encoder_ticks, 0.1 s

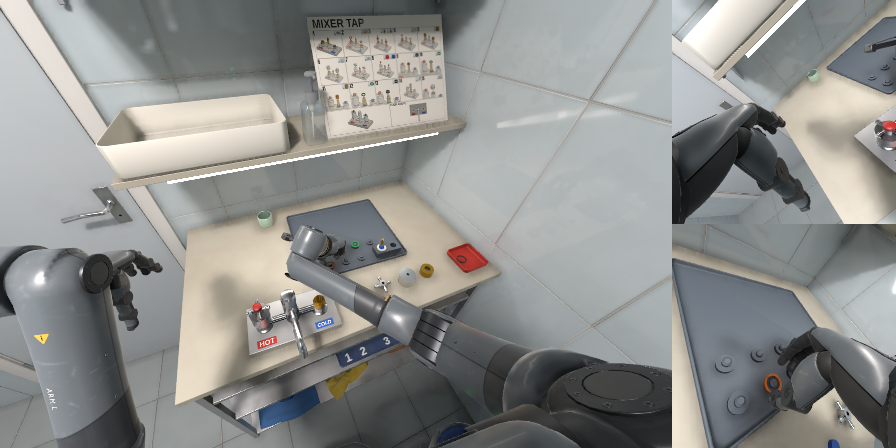R joints 32 12 -40 73 -9 -90 93, 633 -139 48, 3 -1 -100, 64 -77 3, 41, tips 17 18 124, 26 75 125, 6 75 125, -13 40 67. L joints 11 8 2 138 7 -112 7, 468 266 272, 0 0 -100, -100 0 0, 96, tips 17 13 122, 29 -106 123, 6 -107 125, -18 -107 121. Torso joints 760. Base. Camera 130 -22 681, 71 -19 -68, -26 -96 0
2410,2188,1588,2879,1950,1029,3103,41,17,18,124,26,75,125,6,75,125,-13,40,67,2171,2137,2067,3623,2123,777,2130,96,17,13,122,29,-106,123,6,-107,125,-18,-107,121,760,0,0,2048

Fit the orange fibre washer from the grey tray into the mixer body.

2410,2188,1587,2868,1950,1039,3105,44,17,16,124,26,78,125,6,77,125,-13,40,66,2171,2137,2067,3622,2124,777,2130,96,17,13,122,29,-106,123,6,-107,125,-18,-107,121,760,0,0,2048
